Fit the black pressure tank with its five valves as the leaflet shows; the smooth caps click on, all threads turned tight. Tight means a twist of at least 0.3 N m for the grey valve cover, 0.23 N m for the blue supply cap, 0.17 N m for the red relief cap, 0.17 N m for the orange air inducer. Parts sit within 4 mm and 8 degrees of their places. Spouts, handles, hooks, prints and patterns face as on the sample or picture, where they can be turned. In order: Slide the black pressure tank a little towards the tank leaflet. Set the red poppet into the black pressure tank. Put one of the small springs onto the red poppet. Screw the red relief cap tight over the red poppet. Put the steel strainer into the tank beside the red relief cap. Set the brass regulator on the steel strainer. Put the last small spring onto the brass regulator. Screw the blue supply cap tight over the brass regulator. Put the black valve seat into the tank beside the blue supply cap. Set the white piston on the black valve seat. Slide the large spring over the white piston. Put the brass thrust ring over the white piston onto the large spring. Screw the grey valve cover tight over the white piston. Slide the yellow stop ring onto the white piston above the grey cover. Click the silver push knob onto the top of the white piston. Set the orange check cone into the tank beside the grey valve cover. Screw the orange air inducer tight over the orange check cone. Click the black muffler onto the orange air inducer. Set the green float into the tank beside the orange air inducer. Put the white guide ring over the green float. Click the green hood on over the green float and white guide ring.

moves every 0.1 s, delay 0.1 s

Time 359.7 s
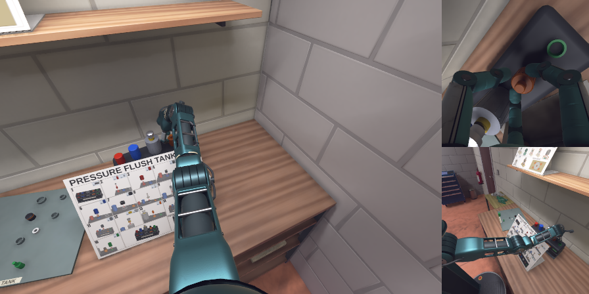C544 R445639417478594527559534427027t500485650i521512652m478513652e482598324

R501504500t500486503i505503501m496502500
R504508496i505503501m496503501
R507510493m496502501
R505506495500499500500
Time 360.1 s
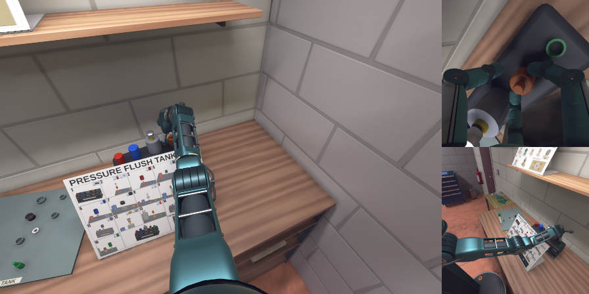C544 R446641416479594527558534426041t500471652i525515652m475514652e482600323

Rm499500500
hold
hold
hold
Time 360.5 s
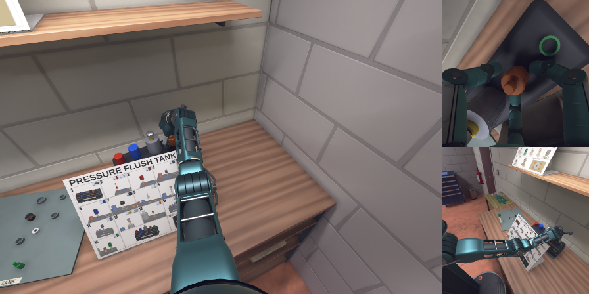C544 R447643415479594527559534427045t500470653i527515652m473516653e483602322

hold
R494500508500504500500t500501500i499499500m501499500
R489500514500506500500t500505498i495497498m506497498
R491499501500504500500t500503500i498499500m502499500
R499500483500502500500t500502499i498499499m502499499
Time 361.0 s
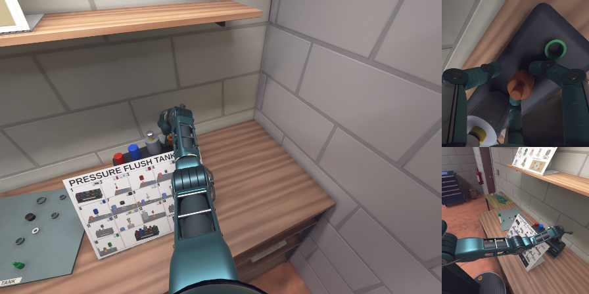C544 R444642418480594527555534424039t500473652i524514652m476514652e480598324

R505501474t500504499i495497498m505497498
R514501487t500507497i489493496m509495496
R522501508t500507498i488493496m509495497
R509501521i494496498
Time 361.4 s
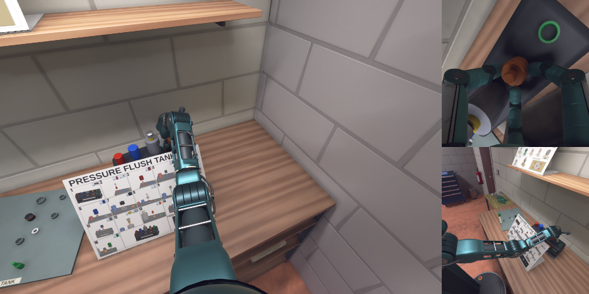C544 R446642412480594528554535423035t500472652i522513651m480511650e482608319

R488501520i497498499
R484501507t500501500i501501501m506497499
R491503490t500496501i500502500m504499499
R497503476t500495501i501502500m501501500
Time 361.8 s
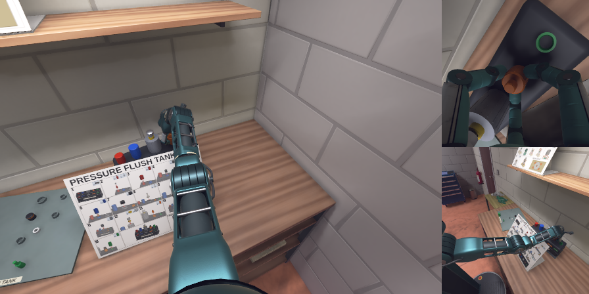C544 R445642418480594527554534423029t500477651i520511650m479512651e480598325

R508502483i501502500m497502501
R521501502t500504499i496500499m498501501
R516501518t500511497i495497499m504498499
R496501523t500516495i494496498m507496497
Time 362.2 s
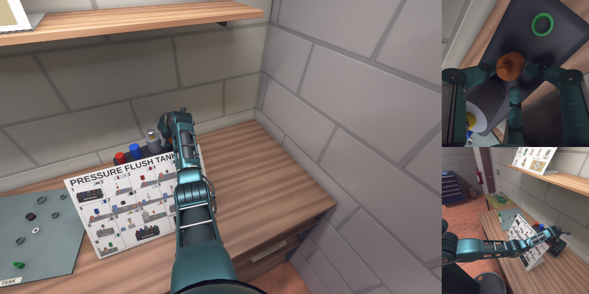C544 R448643413480594528555534424039t500465654i521512650m479512651e484606320

R485500514
R490499506t500505499i497498499m507496498
R494500503t500501500i498499500m505497499
Rt500499501i499500500m503498500
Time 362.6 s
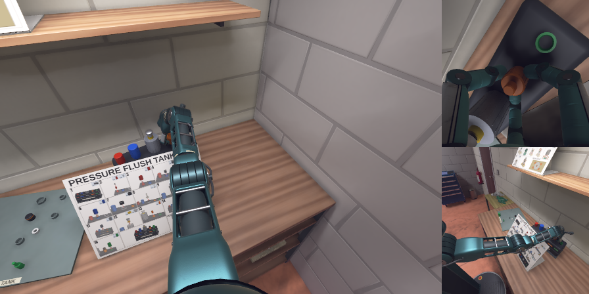C544 R445643418480594527554533423030t500478651i519511650m478513651e480595325

Rt500498501i499500500m502499500
R497501502i500500501m501500500
Rt500496501i503502501m498501501
R498501501i503502501m497502501
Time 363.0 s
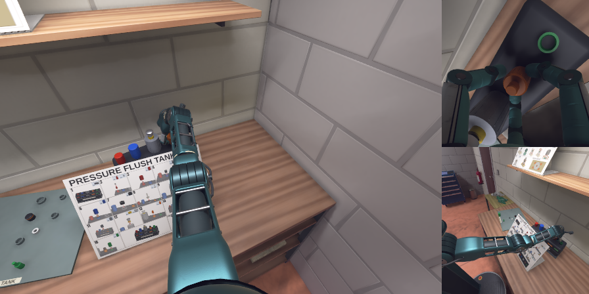C544 R444643419480594527554534423032t500476652i522512651m478513652e480595325

Ri502501501
Rm499501501
hold
R502500499m501500500
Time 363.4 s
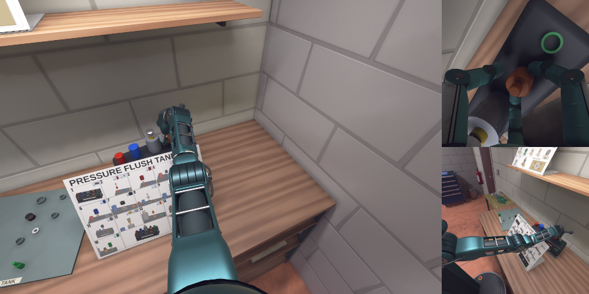C544 R444643418480594528554534423039t500473652i525515653m476514653e481595325

R504500498i499499499
R506500496
R507500494
R506500492
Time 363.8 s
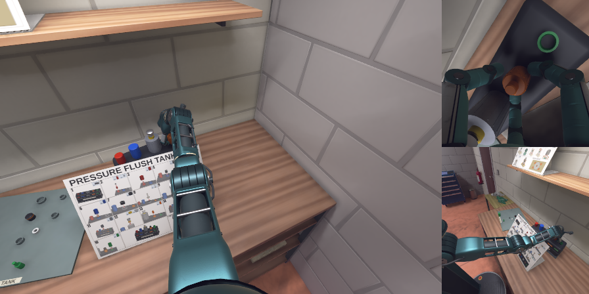C544 R446643418480594528554534423038t500473652i524514652m476514653e481598324

R506500492
R506500492
R506500492
Rt500509498
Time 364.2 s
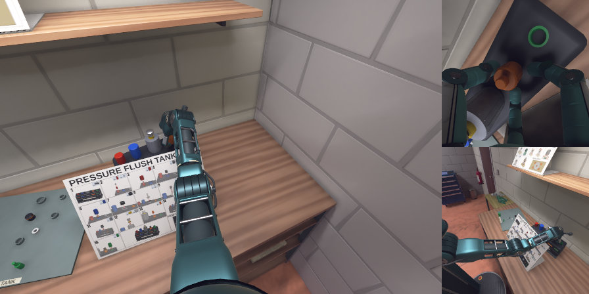C544 R448643414480594528554534423044t500465654i524514652m476514653e483605320

R503500497t500513497
R501500499t500515496
R499500501t500517495
R499500502t500517495
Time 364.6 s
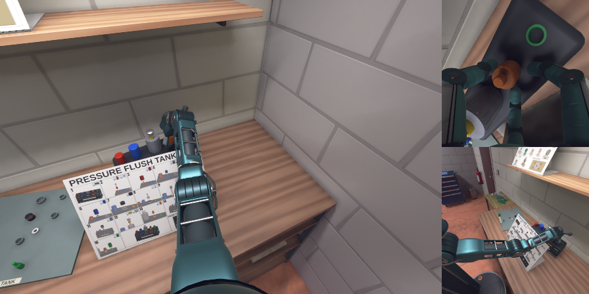C544 R448643414480594528554534423044t500465655i524514652m476514653e483604320

Rt500516495
Rt500515495
Rt500514495
hold
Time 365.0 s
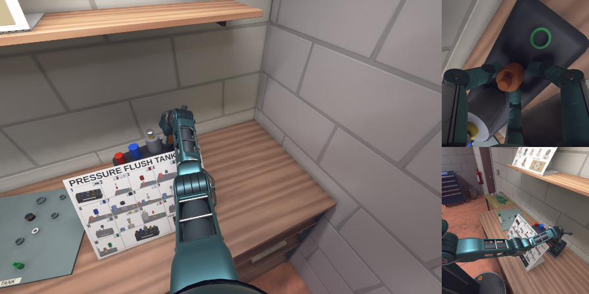C544 R447643416480594528554534423039t500471653i524514652m476514653e483602321

R502500498501499500500t500514495
R500500499502498501500t500514494
R499500501503497502500t500514494
R499500502504497503500
R496500505503497503500
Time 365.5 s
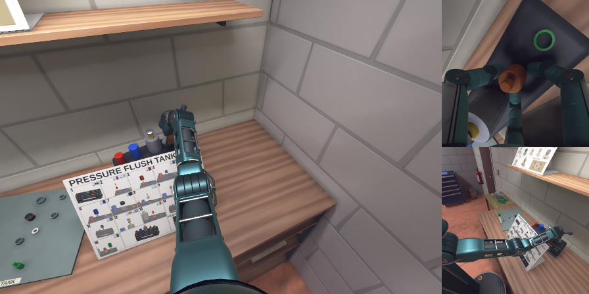C544 R446643416478593530556537426037t500475652i524514652m476514653e483602321

R491500510502498502500t500508497
R491499508t500505498
R496498495t500498501
R501500482t500491504
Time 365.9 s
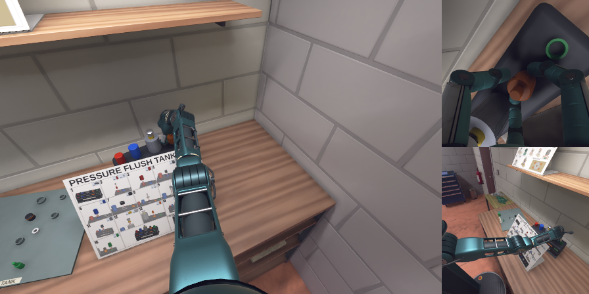C544 R443643420475591532556541428031t500484648i524514652m476514653e482597325

R506501480t500490504i498499500
R514501494t500492503
R518501511i496498500
R502500519i499499500
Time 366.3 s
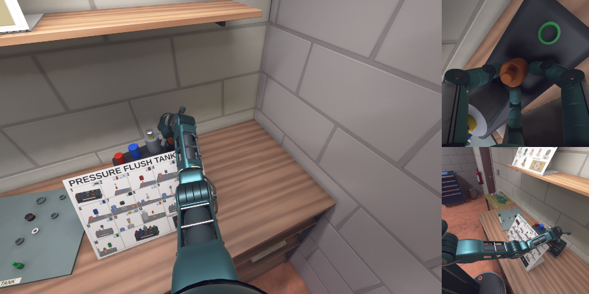C544 R446643415475591532557541429040t500470653i524514653m476514653e484607319

R484500516t500503499
R483499502
R495500487m503498499
R503501477
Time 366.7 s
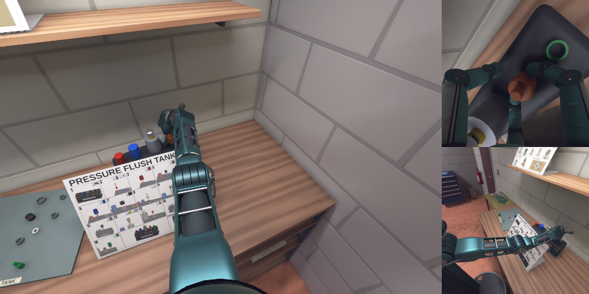C544 R443643419475591532557541428040t500472653i525514653m476514653e482602322

R511501486
R519501505
R509500518t500502499
R489501519t500505498
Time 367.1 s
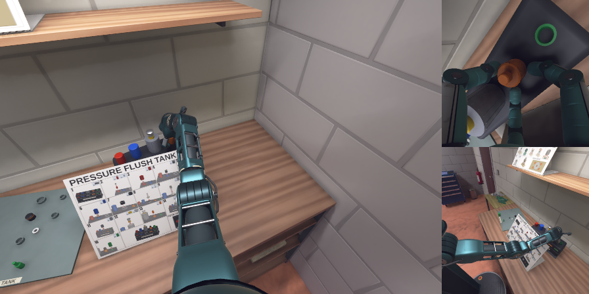C544 R448644417475591532557541428040t500469654i524514653m477514652e485603323

R481500507
R491500493t500501500
R500501481
R506501481
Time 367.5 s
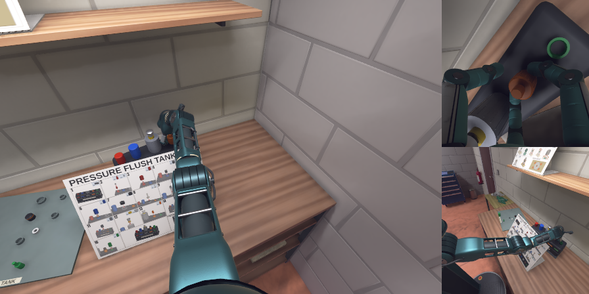C544 R443643419475591532557541428039t500473652i525515653m476514652e482600323

R515501496
R517500513i497498499
R500500520i499499499
R483500514
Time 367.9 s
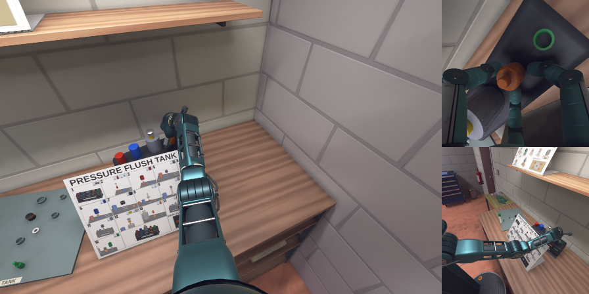C544 R448644418475591532557541428039t500472653i523514653m476514652e485601323

R485499500
R496501486i501500500
R502502478
R510501487i498499500
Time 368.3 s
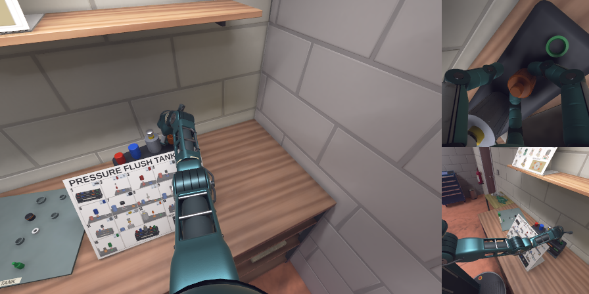C544 R444644418475591533557541429039t500473652i526515653m476514652e482602322

R519501505i497498500
R510500518
R490500519i499500500
R481499508
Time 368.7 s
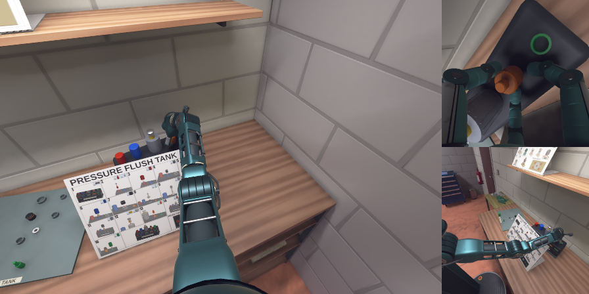C544 R448644418475591532557541428039t500471653i523514653m476514652e485603322

R491500493
R499501481
R506501480
R514501494
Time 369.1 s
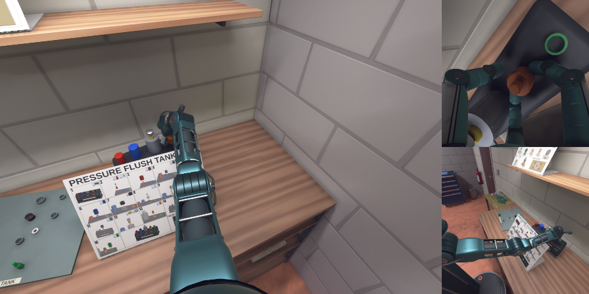C544 R444644417475591533557541429040t500473652i527515653m476514652e483604321

R519501510499500500500i497498499
R508499512496500497500
R494498504494500496500
R490497500496500497500t500503499i501500500
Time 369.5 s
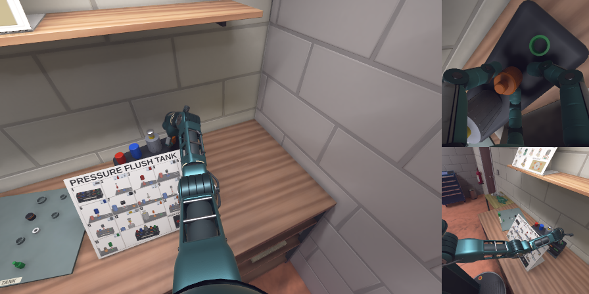C544 R449644417476592530557538428039t500471653i523513652m476514652e485602323

R495498499t500501500
hold
Rt500499500
R501501500500499500500t500503500i497498500m503499500
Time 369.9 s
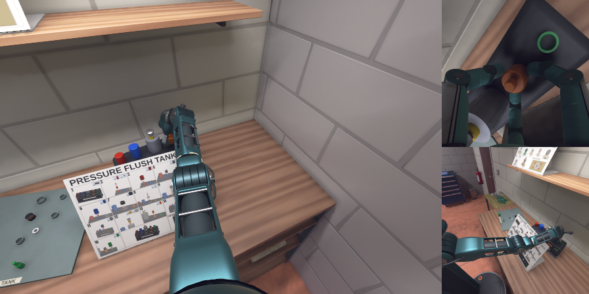C544 R446643417479594527558534426037t500474652i524514652m477514652e482597324

R501500500500495500500t500505500i496498500m504498500
R500499500500491500500i496498500m504498500
R500499501500489500500t500499500i496498500m504498500
R501500501500490500500t500501500i499500500m501500500
